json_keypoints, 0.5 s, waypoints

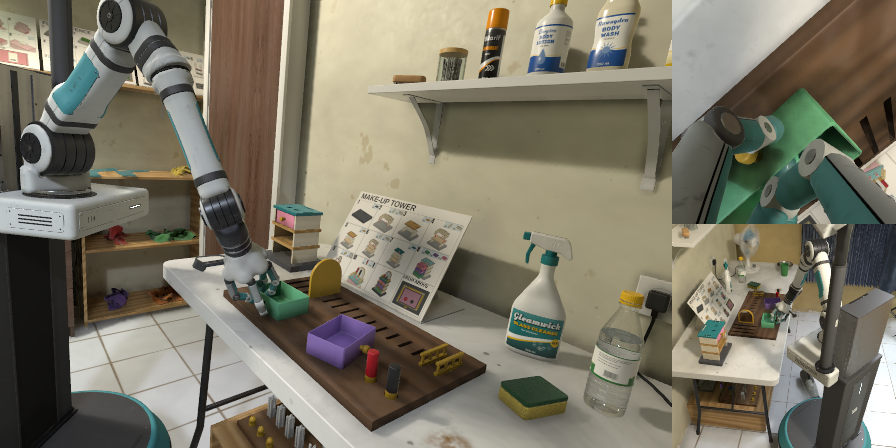R 555 -49 793, 22 47 -86, 71 53 47, 18, tips 0 -14 146, -20 7 93, 11 15 147, -10 15 147, -47 -15 147. Base. Camera 730 -898 1153, -1 98 -20, 99 3 10
{"arm": {"points": [529.3, -105.7, 895.7, 542.0, -59.4, 784.1, 568.9, -39.4, 801.9], "thumb": [0.0, -14.2, 146.2], "index": [-19.9, 6.8, 92.9], "middle": [10.6, 15.2, 146.8], "ring": [-10.4, 15.1, 146.5], "little": [-46.6, -14.9, 146.6]}, "base": [0.0, 0.0, 0.000]}

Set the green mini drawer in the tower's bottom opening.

{"arm": {"points": [529.5, -105.8, 896.2, 548.6, -54.9, 788.8, 562.7, -44.3, 798.2], "thumb": [0.0, 9.4, 135.5], "index": [-20.0, 6.8, 93.5], "middle": [-0.5, -1.1, 141.2], "ring": [-0.6, 0.7, 142.3], "little": [-46.8, -15.1, 146.8]}, "base": [0.1, -0.1, 0.000]}
